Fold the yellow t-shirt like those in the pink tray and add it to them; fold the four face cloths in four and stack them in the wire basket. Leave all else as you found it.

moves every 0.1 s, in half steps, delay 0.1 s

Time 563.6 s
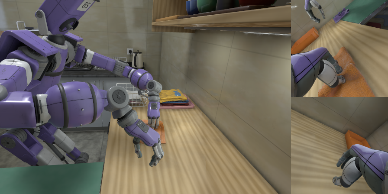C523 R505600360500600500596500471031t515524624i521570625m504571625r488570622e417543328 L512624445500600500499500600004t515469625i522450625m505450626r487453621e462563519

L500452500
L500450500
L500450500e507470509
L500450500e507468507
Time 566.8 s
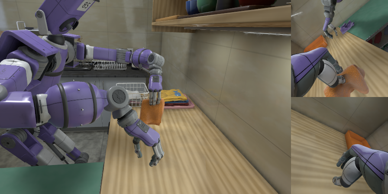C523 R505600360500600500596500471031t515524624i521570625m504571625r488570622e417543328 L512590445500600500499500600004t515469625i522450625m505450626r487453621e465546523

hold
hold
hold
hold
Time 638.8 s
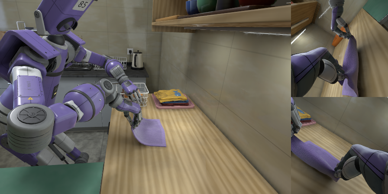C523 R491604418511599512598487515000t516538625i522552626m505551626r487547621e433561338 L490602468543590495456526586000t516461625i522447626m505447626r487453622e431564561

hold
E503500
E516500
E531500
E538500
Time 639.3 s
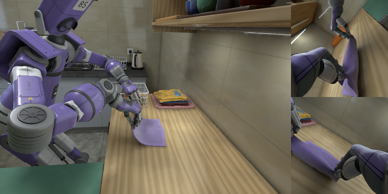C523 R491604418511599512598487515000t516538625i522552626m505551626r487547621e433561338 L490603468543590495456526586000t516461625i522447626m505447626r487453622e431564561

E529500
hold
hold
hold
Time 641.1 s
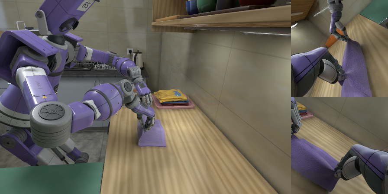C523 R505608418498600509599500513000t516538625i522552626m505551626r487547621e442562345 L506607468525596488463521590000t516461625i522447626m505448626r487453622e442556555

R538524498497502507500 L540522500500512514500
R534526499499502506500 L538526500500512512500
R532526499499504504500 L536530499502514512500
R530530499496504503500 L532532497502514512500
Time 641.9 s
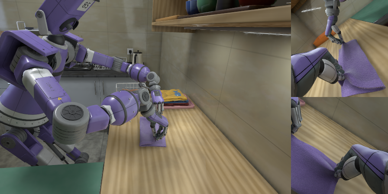C523 R519619418492600505599508508000t515538625i522552626m505551626r487547621e450567355 L520619467503599486478514596000t516461625i522447626m505448626r487453622e455562536

R512528500 L512528498503508504500
R508520499499502496500 L508522499502506502500
R504514499 L506516501502504500500
R502508502
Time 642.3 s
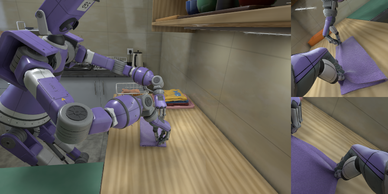C523 R522625417493600504600507507000t515538625i522552626m505551626r487547621e450569357 L523625467499599488484512598000t516461625i522447626m505448626r487453622e458565528

L502504500500502500500
hold
L500500500
hold
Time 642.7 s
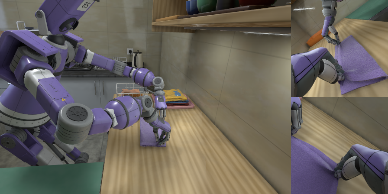C523 R522626418494600504600506506000t515538625i522552626m505551626r487547621e451569357 L523626467499599488485512598000t516461625i522447626m505448626r487453622e459565527

Rt504538480i497479490m500491494r500504501 Lt504464481i497522489m499509494r500497500
Rt501515493i499497497m499504498r500509500 Lt501487493i499503498m499497498r499488501
Rt500491499i499514500m499513500r499519501 Lt500510499i499489498m499487499r499477502
Rt500484499i499517500m499514499r500521501 Lt499516500i499483500m500486500r500484500
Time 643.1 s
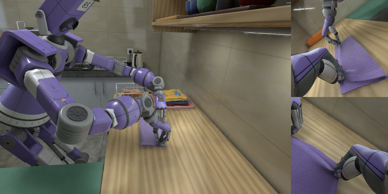C523 R522626418494600504600506506000t515539625i522553626m505553625r487551622e451569357 L523626467499599488485512598000t516460624i522446626m504446625r487449622e459565527

Rt500481500i499518499m500516500r501514500 Lt500519501i499483499m500485501
Rt500490500i500509499m500508500r501506499 Lt500510501i500492500m500493501r501496498
Rt500498501i500502500m500503501 Lt500503500
Rt500501500 Lt500499500i500501500
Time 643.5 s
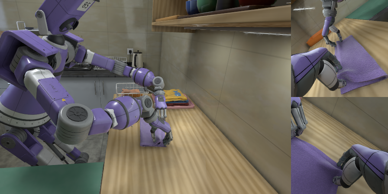C523 R522626418494600504600506506033t515522624i521572625m504571625r488570622e450569357 L523626467499599488485512598033t515477624i521429625m504429625r487432622e459565527

Rt500501500i500498500 Li500501500
hold
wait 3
R500492500 L500494500
R500482500 L500486500
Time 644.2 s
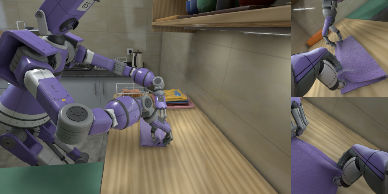C523 R522626418494600504600506506031t515523624i521570625m504570625r488571621e450569357 L523626467499599488485512598032t515477624i521430625m504430625r488430621e459565527

R500468500 L500478500e503482508
R500460498 L500472500e503480510
R499454494500502498500 L500466500
R494456489 L500466498
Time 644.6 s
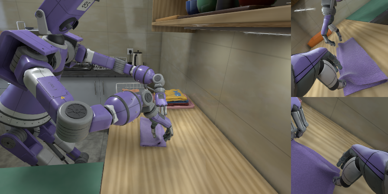C523 R522619417494600504600506506031t515523624i521570625m504570625r488571621e451567356 L523621467499599488485512598032t515477624i521430625m504430625r488430621e459562528

R489460481498502498500 L497466492504504499500
R486466474498502498500 L492468485506506499500
R485470466500504498500 L489472479506506499500
R482476460 L487476478504506499500
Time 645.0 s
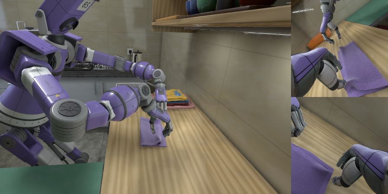C523 R520610413496600503600504504031t515523624i521570625m504570625r488571621e449563352 L522614465499600491488509599032t515477624i521430625m504430625r488430621e460559530

R482482460500502500500 L486480476504506497500
R482486464500502500500 L486484476504504497500
R486490472 L491488479502504500500
R491494479 L494492485
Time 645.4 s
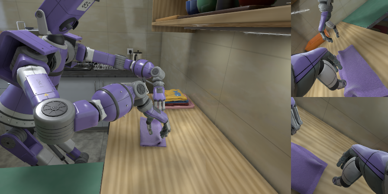C523 R516607405497600503600503502031t515523624i521570625m504570625r488571621e444560346 L519610460501600494492507599032t515477624i521430625m504430625r488430621e461556530

R496498488500500500500 L497496492
hold
R500500500
hold
R498500500t500497500i500504500m500503500r500503500 L500502500502500500500t500503500i500497500m500497500r500496500
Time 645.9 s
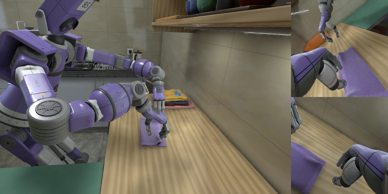C523 R515606403497600503600503502031t515523624i521570625m504570625r488571621e442559344 L519609459500600494493506600032t515477624i521430625m504430625r488430621e461556529

R495494495t500491500i500509500m500509500r500509500 L497502496502502500500t500509500i500491500m500492500r500491500
R490488485t500486500i500514500m500514500r500513500 L494500489t500514500i500486500m500487500r500486500
R483480478498502498500t500484500i500516500m500516500r500516500 L489502481500502500500t500513500i500487500m500487500r500487500
R476476473t500483500i500517500m500517500r500517500 L486504476502504500500e505494493
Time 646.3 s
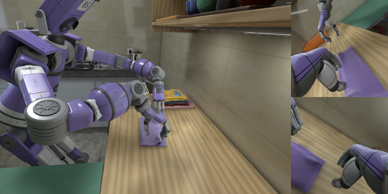C523 R514604401497600503600503502054t515513624i521581625m504582626r488582622e440557341 L518609457500600494494506600053t515487624i521419625m504419625r488418621e461556528

R469472466t500488500 L484508472502504500500
R464468463t500493500e460464466 L483510468502504500500
R460466462 L483514468504506499500
R456466464500500500500 L485516470504506501500
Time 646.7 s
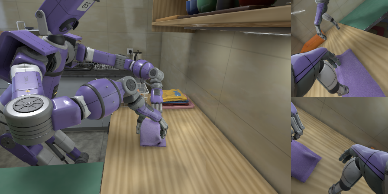C523 R508599395498600502600502501082t515498624i521595625m504595626r488596622e434553336 L515611452500600496496504600064t515493624i521414625m504413625r488413621e462556526

R454470466 L486522474504508501500
R455468468498502498500 L486526476504508499500
R453468469 L492532485504506499500
R451470471 L497536492502504500500
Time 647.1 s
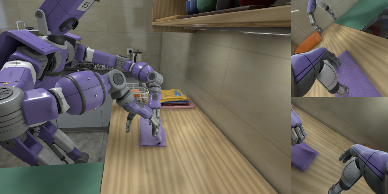C523 R499592387499600502600501501083t515498624i521595625m504596626r488596622e423546330 L512615446500600499502501600064t515493624i521414625m504413625r488413621e463557522

R451472471500500500500 L500538498
R449474473 L500538500
R452476477498500500500 L500534502
R459480482 L500528500
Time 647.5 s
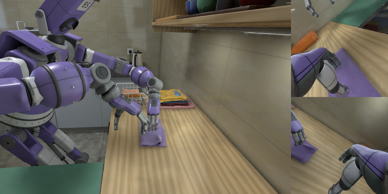C523 R486585380499600501600501500083t515498624i521595625m504596626r488596622e408536325 L512624446500600500503500600064t515493624i521414625m504413625r488413621e463562518

R470486486500500500500 L500522500
R478490489 L500518500
R487496496500500500500
hold
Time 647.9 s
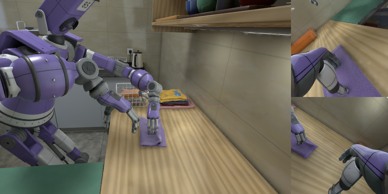C523 R481583378500600500600500500083t515498624i521595625m504596626r488596622e402532325 L512628446500600500503500600064t515493624i521413625m504413625r488413621e462564517

hold
R502500500
Lt500497500i500503500m500503500r500503500
Lt500494500i500505500m500505500r500505500
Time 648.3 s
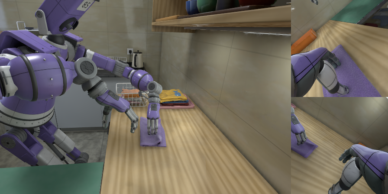C523 R480582378500600500600500500083t515498624i521595625m504596626r488596622e401531325 L512628446500600500503500600064t515493624i521414625m504414625r488413621e462564517

Li500505500r500505500
Lt500495500i500505500m500505500r500505500
Lt500496500i500505500m500505500r500505500
Lt500496500i500505500m500505500r500505500
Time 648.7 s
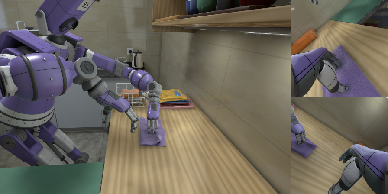C523 R480582378500600500600500500083t515498624i521595625m504596626r488596622e401531325 L512628445500600500503500600054t515488624i521419625m504419625r488419621e462564517

Lt500496500i500505500m500505500r500505500
Lt500496500i500505500m500505500r500505500
Lt500496500i500505500m500505500r500505500
Lt500496500i500505500m500505500r500505500
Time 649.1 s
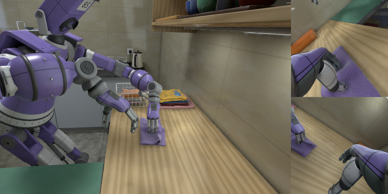C523 R480582378500600500600500500083t515498624i521595625m504596626r488596622e401531325 L512628445500600500503500600046t515485624i521424625m504424625r488426621e462564517

Lt500495500i500505500m500505500r500505500
Lt500495500i500505500m500505500r500505500
Lt500495500i500505500m500505500r500505500
Lt500495500i500505500m500505500r500505500
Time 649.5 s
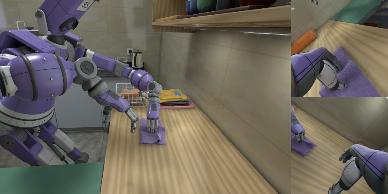C523 R480582378500600500600500500083t515498624i521595625m504596626r488596622e401531325 L512628445500600500503500600036t515481625i521430625m504430625r488432621e462564517

Lt500494500i500505500m500505500r500505500
Lt500494500i500506500m500505500r500505500
Lt500494500i500506500m500506500r500505500
Lt500493500i500507500m500506500r500505500
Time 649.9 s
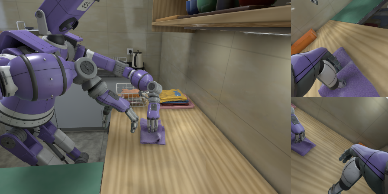C523 R480582378500600500600500500083t515498624i521595625m504596626r488596622e401531325 L512628445500600500503500600026t515476625i521435626m504435626r488439621e462564517

Lt500493500i500507500m500506500r500505500
Lt500493499i500507499m500506499r500505500
Lt500492499i500508499m500506499r500505500
Lt500492499i500508499m500506499r500505500
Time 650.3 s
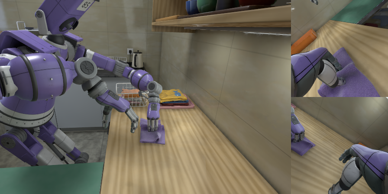C523 R480582378500600500600500500083t515498624i521595625m504596626r488596622e401531325 L512628445500600500503500600014t515471625i521442626m504442626r488445622e462564517

Lm500505500r500505500
Lt500498499i500508499m501506500r500505500
Li500503499m501506499r500505500
Lm500507499
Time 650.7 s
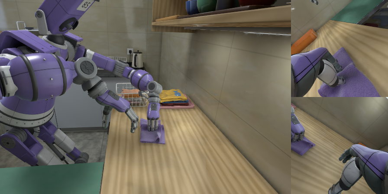C523 R480582378500600500600500500083t515498624i521595625m504596626r488596622e401531325 L512628445500600500503500600009t515471625i522447626m504447626r487451622e462564517

Lt500494499i499503499m500502499
Lt501479494i499512496m500505497
Lt504464486i498521491m501509494
Lt506456477i497526486m501513492
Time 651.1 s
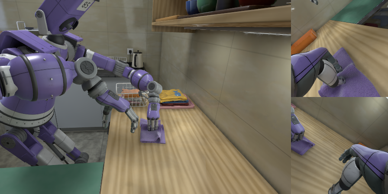C523 R480582378500600500600500500083t515498624i521595625m504596626r488596622e401531325 L512628445500600500503500600006t515469625i521449626m504448626r487453622e462564517

hold
Lt505458478i497526487
Lm497512494
Lm496513493
